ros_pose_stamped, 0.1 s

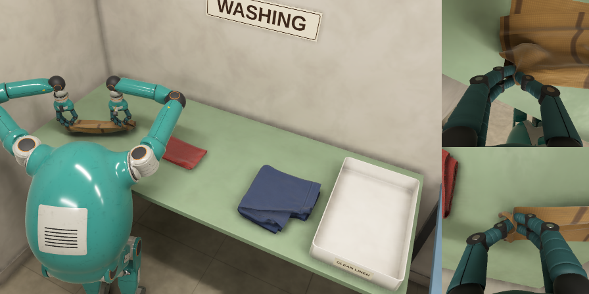R 486 -23 99, 7 1 -100, -14 99 0, 0, tips 0 -11 145, 12 5 146, -12 8 146. L 454 229 98, 7 1 -100, 14 -99 0, 0, tips 0 7 146, 12 -8 147, -12 -8 146. Base. Camera -1011 -591 1297, 75 4 -66, 8 -100 3
right_pose: {position: {x: 0.4864, y: -0.0234, z: 0.0994}, orientation: {x: -0.068, y: 0.997, z: 0.000, w: 0.034}}
right_gripper: {position: 0.0000}
right_thumb: {thumb_x: 0.0000, thumb_y: -0.0107, thumb_z: 0.1447}
right_index: {index_x: 0.0115, index_y: 0.0051, index_z: 0.1460}
right_middle: {middle_x: -0.0115, middle_y: 0.0077, middle_z: 0.1463}
left_pose: {position: {x: 0.4543, y: 0.2288, z: 0.0979}, orientation: {x: -0.997, y: -0.068, z: -0.035, w: 0.001}}
left_gripper: {position: 0.0000}
left_thumb: {thumb_x: 0.0000, thumb_y: 0.0074, thumb_z: 0.1461}
left_index: {index_x: 0.0115, index_y: -0.0081, index_z: 0.1470}
left_middle: {middle_x: -0.0115, middle_y: -0.0075, middle_z: 0.1460}
base: {forward: 0.0000, left: 0.0000, turn_left: 0.000}

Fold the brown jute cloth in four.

right_pose: {position: {x: 0.4693, y: -0.0260, z: 0.0819}, orientation: {x: -0.069, y: 0.997, z: 0.000, w: 0.018}}
right_thumb: {thumb_x: 0.0000, thumb_y: 0.0062, thumb_z: 0.1361}
right_index: {index_x: 0.0115, index_y: -0.0087, index_z: 0.1390}
right_middle: {middle_x: -0.0115, middle_y: -0.0063, middle_z: 0.1401}
left_pose: {position: {x: 0.4368, y: 0.2271, z: 0.0810}, orientation: {x: -0.998, y: -0.068, z: -0.017, w: -0.003}}
left_thumb: {thumb_x: 0.0000, thumb_y: -0.0130, thumb_z: 0.1351}
left_index: {index_x: 0.0115, index_y: 0.0073, index_z: 0.1399}
left_middle: {middle_x: -0.0115, middle_y: 0.0058, middle_z: 0.1397}
base: {forward: 0.0000, left: 0.0002, turn_left: 0.000}
